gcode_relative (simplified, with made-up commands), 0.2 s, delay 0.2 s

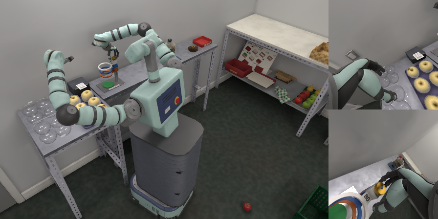R 559 -191 1060, 0 0 -100, -4 -100 0, 45, tips 5 5 103, 22 63 106, 4 62 106. L 468 304 1201, 0 -17 -99, -100 -1 0, 58, tips 12 -4 104, 18 -75 105, 3 -75 106. Base. Camera -575 878 1947, 40 -62 -67, -83 -56 1

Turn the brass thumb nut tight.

T1 G91 G1 X-0.1 Y0.4 Z0.1 A0.0 B0.0 C0.0 S52.5
T1 M100 (thumb) -0.1 -2.6 0.0
T1 M100 (index) 0.1 2.4 0.0
T1 M100 (middle) 0.0 2.4 0.0
T2 G91 G1 X0.0 Y0.4 Z-0.1
